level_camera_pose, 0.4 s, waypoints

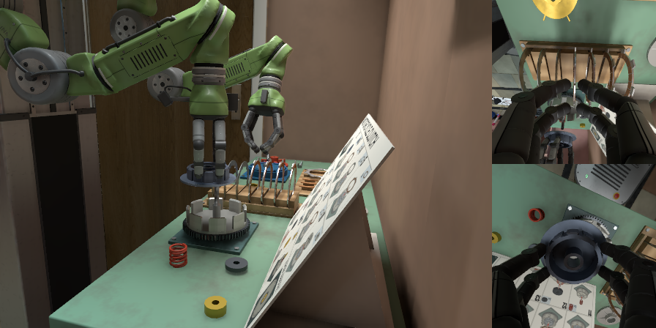R -67 153 640, 0 100 -1, -13 1 99, 67, tips 19 -42 146, 18 41 146, -18 41 146, -18 -42 146. L 40 157 866, -14 92 -36, 96 4 -28, 8, tips 18 12 146, 18 -12 146, -18 -12 146, -18 11 146. Base. Camera 306, 1 23 97, 100 -2 0
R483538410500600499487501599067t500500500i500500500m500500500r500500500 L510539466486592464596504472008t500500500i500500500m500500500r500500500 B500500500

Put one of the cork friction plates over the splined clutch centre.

R486539416500600499489501599052t500513498i500480497m500480497r500520497 L509543465486592464596503472012t500502501i500497501m500497501r500503501
